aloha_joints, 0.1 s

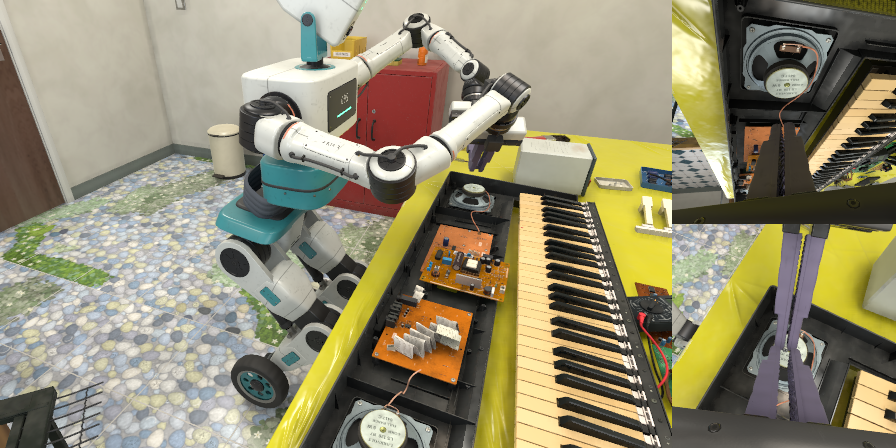R joints 80 14 -60 75 -81 90 -44, 487 62 129, -15 56 -82, 97 26 0, 11. L joints -48 134 46 108 142 -38 135, 480 91 123, 17 -63 -76, 97 26 0, 3. Torso joints 192. Base. Camera 506 -974 516, -32 81 -50, 93 36 0
[-0.845, 2.344, 0.803, 1.891, 2.487, -0.663, 2.359, 0.02, 1.401, 0.239, -1.043, 1.312, -1.422, 1.563, -0.772, 0.08, 0.192, 0.000, 0.000, 0.000]

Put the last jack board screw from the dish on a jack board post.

[-0.845, 2.344, 0.803, 1.891, 2.487, -0.663, 2.359, 0.05, 1.402, 0.240, -1.043, 1.312, -1.422, 1.563, -0.772, 0.04, 0.192, 0.000, 0.000, 0.000]
